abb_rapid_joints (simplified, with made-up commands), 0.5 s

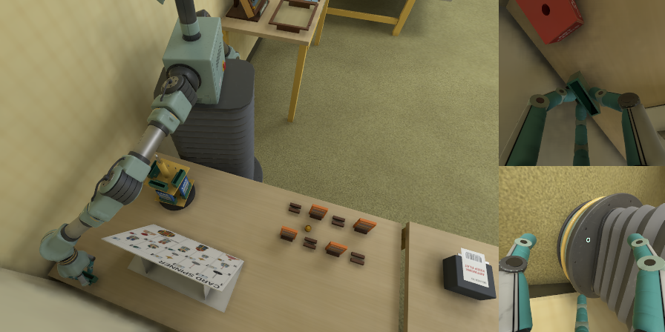R joints -20 36 -55 43 -56 33 36, -78 -313 407, -12 48 -87, 42 82 39, 142, tips 0 -82 147, 71 41 147, -71 41 147. L joints 71 75 -103 49 -100 62 -148, 377 769 796, 7 23 -97, -30 -92 -24, 21, tips 0 21 146, 14 -10 145, -14 -10 145. Torso joints 366. Base. Camera -254 899 1820, 4 -53 -85, -100 -6 -1
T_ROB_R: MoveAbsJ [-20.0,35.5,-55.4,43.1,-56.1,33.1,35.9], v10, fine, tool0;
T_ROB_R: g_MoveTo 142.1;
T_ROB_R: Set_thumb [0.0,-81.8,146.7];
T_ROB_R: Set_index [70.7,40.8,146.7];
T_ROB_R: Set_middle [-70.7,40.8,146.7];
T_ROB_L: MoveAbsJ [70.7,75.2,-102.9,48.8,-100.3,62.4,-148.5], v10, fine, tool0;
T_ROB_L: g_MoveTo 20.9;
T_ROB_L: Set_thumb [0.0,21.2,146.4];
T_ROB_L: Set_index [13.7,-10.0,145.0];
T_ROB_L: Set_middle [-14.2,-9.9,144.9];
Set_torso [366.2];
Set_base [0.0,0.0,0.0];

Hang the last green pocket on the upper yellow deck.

T_ROB_R: Set_middle [-70.7,40.8,146.8];
T_ROB_L: MoveAbsJ [90.8,83.5,-100.6,74.9,-126.4,88.6,-139.8], v300, fine, tool0;
T_ROB_L: g_MoveTo 6.2;
T_ROB_L: Set_thumb [0.0,13.8,143.6];
T_ROB_L: Set_index [11.7,-6.1,143.5];
T_ROB_L: Set_middle [-11.1,-5.8,142.7];
Set_base [-0.1,0.0,0.0];
